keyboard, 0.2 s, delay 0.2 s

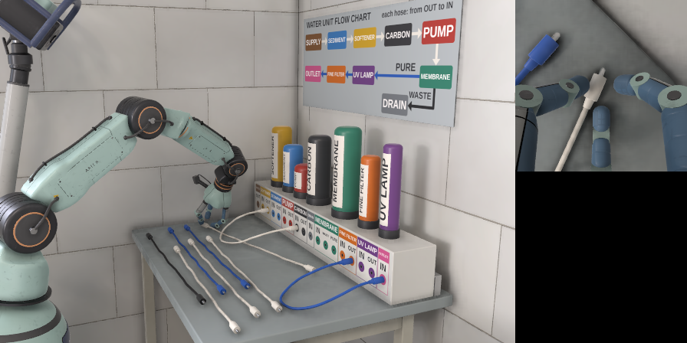R -166 497 1657, -36 85 39, 79 6 61, 28, tips 0 -21 146, 19 11 147, -20 12 146. Base. Camera 523, 0 20 98, 100 0 0

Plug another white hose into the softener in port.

> f6 x13 index -2 -2 0
